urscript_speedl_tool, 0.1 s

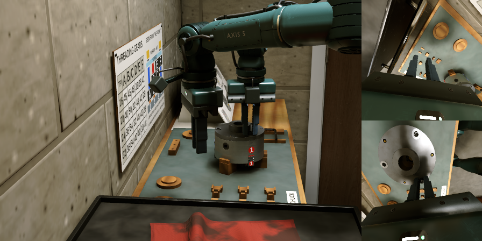R 158 379 1138, 0 100 1, 100 0 -2, 12. L 28 337 924, 0 100 0, -20 0 98, 21. Base. Camera 505, -1 30 96, 100 3 0

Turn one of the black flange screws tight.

speedl(in_tool([0.001, 0.000, 0.000, 0.02, -0.05, 0.07]), a=5) # right
rq_move(193) # right
speedl(in_tool([0.000, 0.000, 0.000, 0.00, 0.00, 0.00]), a=5) # left
rq_move(207) # left
set_base([0.000, 0.000, 0.00])
